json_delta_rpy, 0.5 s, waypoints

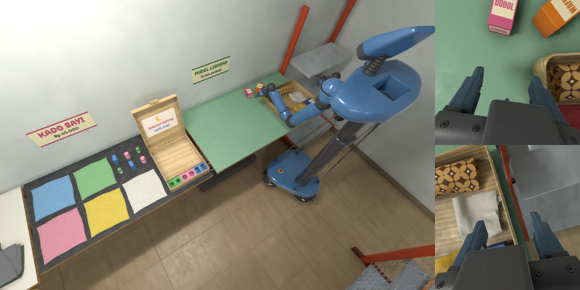R 419 -292 1027, 55 -7 -83, -13 -99 0, 65. L 613 204 964, 49 -11 -87, -22 -98 0, 68. Base. Camera -338 1358 2323, 43 -33 -84, -54 -84 5

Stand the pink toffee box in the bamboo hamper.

{"right": {"position": {"x": 9.4, "y": -29.0, "z": 13.4}, "rotation": {"roll": -0.4, "pitch": -2.4, "yaw": -4.0}}, "left": {"position": {"x": 64.9, "y": 4.1, "z": -9.1}, "rotation": {"roll": 0.3, "pitch": -0.3, "yaw": -1.9}}, "base": {"forward": 0.2, "left": 0.0, "turn_left": 0.0}}
